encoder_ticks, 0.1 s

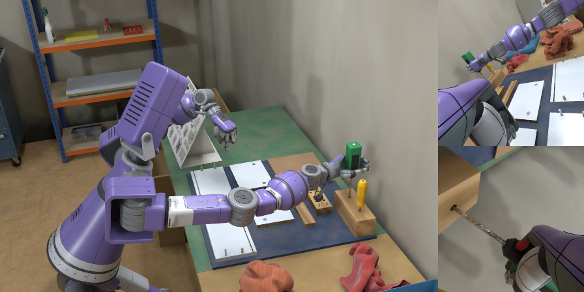R joints 110 6 -78 36 -7 -12 -8, 867 -45 1045, 94 -34 -4, 33 94 -4, 0, tips 15 45 119, 20 57 120, 5 49 122, -11 54 120. L joints 56 70 1 113 106 -82 -21, 440 281 1027, 2 -18 -98, -59 79 -16, 0, tips 21 -44 80, 18 -48 125, 6 -44 74, -10 -40 66. Torso joints 375. Base. Camera 131 -1402 1999, 14 86 -49, 98 -20 -6
3305,2112,1159,2456,1970,1910,1961,0,15,45,119,20,57,120,5,49,122,-11,54,120,2686,2840,2054,3331,3252,1121,1805,0,21,-44,80,18,-48,125,6,-44,74,-10,-40,66,375,0,0,2048

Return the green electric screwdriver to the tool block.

3296,2109,1171,2452,1954,1912,1964,0,18,79,97,20,42,115,5,41,118,-11,50,119,2684,2840,2056,3332,3253,1121,1805,0,21,-44,81,17,-48,125,6,-44,74,-10,-40,66,375,0,0,2048
